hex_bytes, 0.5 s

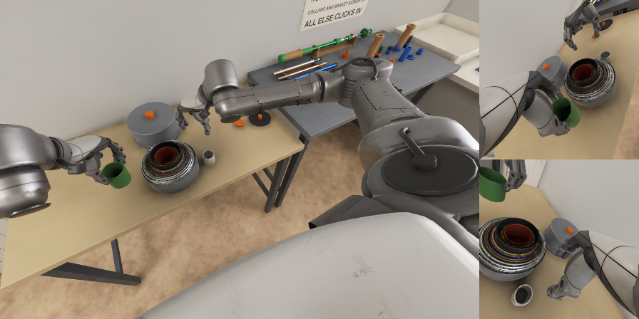R -149 493 471, -1 100 0, -90 0 43, 70, tips 12 8 134, 26 94 136, 7 95 136, -11 43 71. L -348 466 289, 0 100 -5, -9 -5 -99, 52, tips 13 -16 134, 25 -84 136, 7 -85 135, -11 -46 60. Base. Camera 625, 0 82 57, 100 0 0

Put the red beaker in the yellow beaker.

2B563F9EA803808ABD527800800800800800800800800800800800800B864585E06407E2A2FA30800800800800800800800800800800800800800800800
